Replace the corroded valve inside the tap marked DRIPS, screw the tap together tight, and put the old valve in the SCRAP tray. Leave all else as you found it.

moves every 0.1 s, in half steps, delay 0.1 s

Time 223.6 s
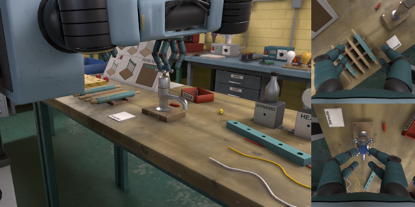C517 R510534463500600500574500567025t519480631i519521631m481520631r481480631e535493392 L457531506541591503509500400081t518548631i519452631m481452631r481548631e360497515

hold
hold
Rt500504500i500494499m500496500r500504500
hold
Rt500504500i500494500m500496500r500504500
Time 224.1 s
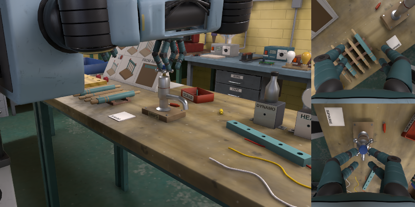C517 R510534463500600500573500568021t519481631i519519631m481519631r481481631e535493392 L457531506541591503509500400081t518548631i519452631m481452631r481548631e360497515

Rt500504500i500495500m500496500r500504500
Rt500504500i500501500m500496500r500504500
Rt500499500m500496500r500504500
Rt500501500i500497499m500499500r500501500
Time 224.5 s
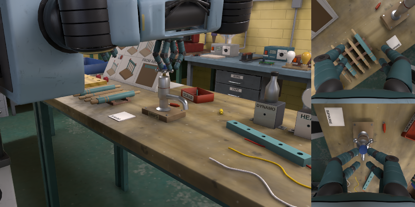C517 R510534463500600500573500568016t519485631i519517632m481514631r481486631e535493392 L457531506541591503508500400081t518548631i519452631m481452631r481548631e360497515

Rt500506498i500487496m500492497r500508497
Rt500513495i500479492m500484493r500516493
Rt500516493i500474488m500479489r500521489
R497500497502504499500r500516491
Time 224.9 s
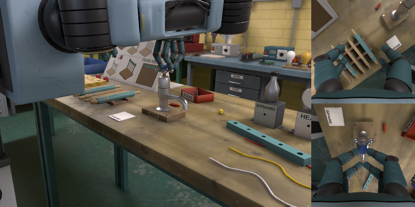C517 R510534463500600500573500568013t519486631i519515631m481506628r481494628e535493392 L457531506541591503509500400081t518548631i519452631m481452631r481548631e360497515

R496500495502522499500t500516493i500475488r500514492
R493498495500544500500
R488498495500574500500
R484500493500594500500
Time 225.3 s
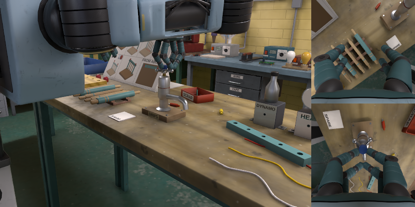C517 R510534463500600500582500558012t518486630i519514631m481505628r481495627e535493392 L457531505541591503508500400081t518548631i519452631m481452631r481548631e360497515

R483500496500598500500
R485500497500590500500
R486500499500582500500
R487500500500578500500
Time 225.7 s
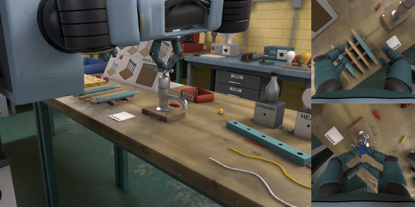C517 R507534462500600500599500511012t518486630i519514631m481505628r481495627e535493392 L457531505541591503508500400081t518548631i519452631m481452631r481548631e361497515

R488500502500576500500e497490505
R490500503501576502500e497488505
R490498503503576500500
R491498505502576499500
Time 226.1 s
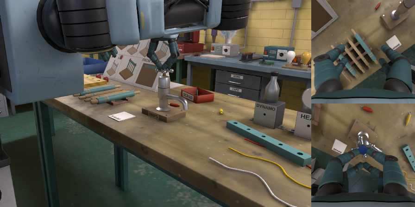C517 R505534462500600499596500471012t518486630i519514631m481505628r481495627e535492393 L457531505541591503508500400081t518548631i519452631m481452631r481548631e361497515

R492500506502576499500
R494500508500576500500
R494500508500576500500
R495498509500576500500
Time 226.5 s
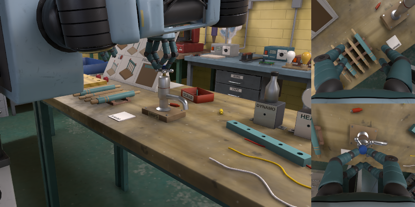C517 R503534463500600500576500435012t518486630i519514631m481505628r481495627e534490394 L456531506541591503509500400081t518548631i519452631m481452631r481548631e360497515

R498498510500576500500
R498498510503576500500
R500500510503576500500
R500500510502576499500
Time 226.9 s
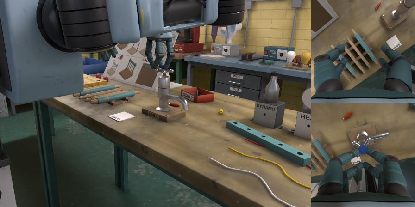C517 R502534465500600500544500410012t518486630i519514631m481505628r481495627e533490396 L456531506541591503509500400081t518548631i519452631m481452631r481548631e361497515

R502500509500576500500
R503498510500576500500
R505498509500576500500
R508498509502578499500
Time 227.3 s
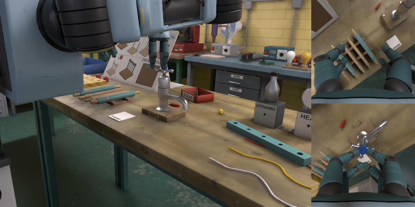C517 R502534467500600500505500400012t518486630i519514631m481505628r481495627e532489397 L456531506541591503509500400081t518548631i519452631m481452631r481548631e361497515

R508500509502578499500
R509500508502578499500i499475488
R511500507500576500500i499475488
R511498507500576500500i498475488
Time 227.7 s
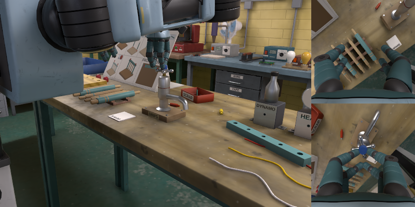C517 R502534469500600500465500406012t517486630i519514631m481505628r481495627e532488398 L456531506541591503509500400081t518548631i519452631m481452631r481548631e361497515

R509500505500576500500i498475487
R509500505500576500500i498475487e494486505
R509500505500576500500i498475487e495490504
R511498504500576500500i498475487e497490500
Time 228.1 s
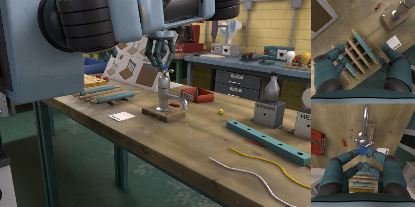C517 R503534470500600500431500428012t517486630i519515631m481505628r481495627e531487399 L457531506541591503508500400081t518548631i519452631m481452631r481548631e361497515

R513498503502576499500i498475487
R511498501502576499500i498475487
R511500501502576499500i498474487
R513500500500576500500i497474487
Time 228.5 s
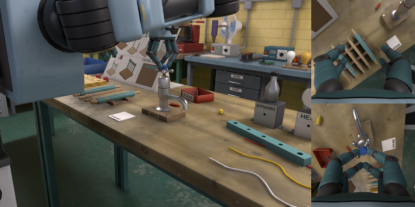C517 R505534471500600500408500461013t517486630i519515631m481505628r481495627e531486399 L457531506541591503509500400081t518548631i519452631m481452631r481548631e361497515

R513500500500576500500i497474487
R511500501500576500500t501515494i497474487
R512500498500576500500i497474487
R512500498503576500500i497474486
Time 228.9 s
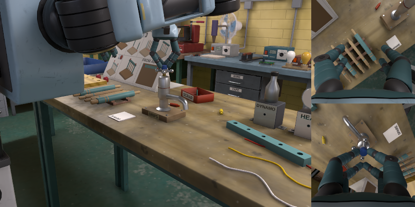C517 R507534471500600499400500501012t518487630i519515631m481505628r481495627e530485399 L457531505541591503508500400081t518548631i519452631m481452631r481548631e360497515

R513500500503574500500i497474487
R511500501502574499500i497474487
R513500503500566500500i497474487
R513500503500556500500t501513495i497474487
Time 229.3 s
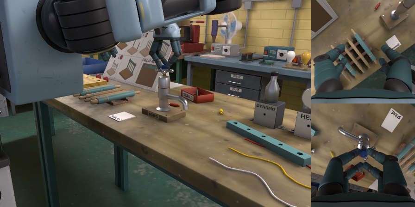C517 R508534470500600500408500540010t518488630i519514631m481505628r481495627e531484398 L457531505541591503508500400081t518548631i519452631m481452631r481548631e361497515

R511500504501538502500i497475487
R511500507503522500500t500513494i500476488
hold
R504502502500500500500
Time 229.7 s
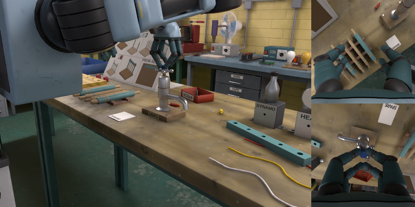C517 R508534469500600499418500558007t519489630i519513631m481505628r481495627e531484397 L456531505541591503508500400081t518548631i519452631m481452631r481548631e361497515

hold
hold
hold
hold
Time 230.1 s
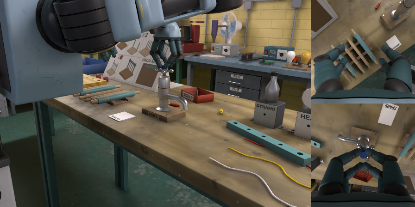C517 R508534469500600499418500557006t519490629i519512631m481505628r481495627e531484397 L456531505541591503509500400081t518548631i519452631m481452631r481548631e361497515

hold
R508502506503510500500
R511502507504520499500
R515502509504532499500
R516502510502538499500
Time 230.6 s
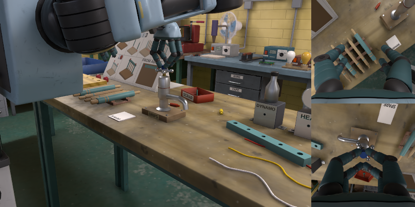C517 R508534469499600499421500562007t519490629i519512631m481505628r481495627e531484397 L456531505541591503508500400081t518548631i519452631m481452631r481548631e361497515

R519504513502538499500
R520504512502534499500
R517506512502524499500
hold
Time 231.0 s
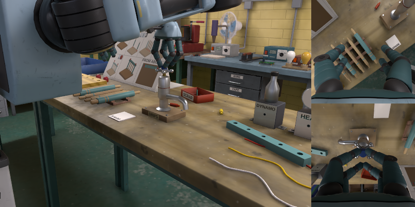C517 R509534469500600500435500576007t519488629i519512630m481505628r481495627e531483397 L456531505541591503508500400081t518548631i519452631m481452631r481548631e361497515

hold
hold
hold
R507504505500500500500
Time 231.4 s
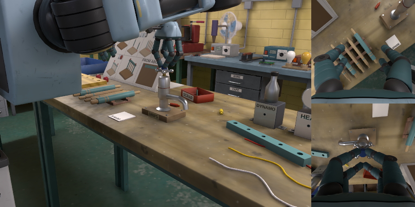C517 R509534469500600499438500578008t519488630i519512630m481505628r481495627e531483397 L456531505541591503509500400081t518548631i519452631m481452631r481548631e361497515

hold
hold
hold
hold
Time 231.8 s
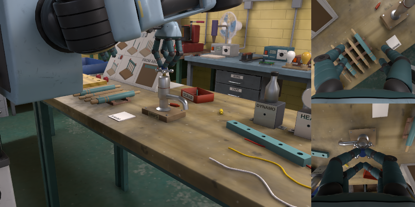C517 R509534469499600499438500578008t520487630i519511630m481505628r481495627e531483397 L456531505541591503509500400081t518548631i519452631m481452631r481548631e361497515

R503502500500500500500
hold
Rm500487492r500513492
Rm500488492r500512492
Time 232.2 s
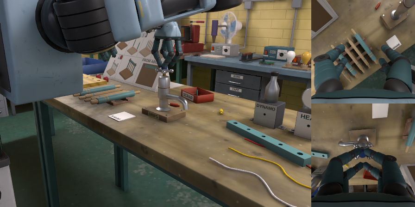C517 R509534469499600498438501578005t520488629i519510630m481505628r481495627e531483397 L456531505541591503509500400081t518548631i519452631m481452631r481548631e361497515

Ri500481490
Rt499507497i500489495m500494496r500506496
Rt500501500i500499500m500502500r500498500
Rt500498500i500502500m500505501r500495501
Rt500496500i500503500m500507501r500493501
Rt500494500i500506500m500510502r500490502
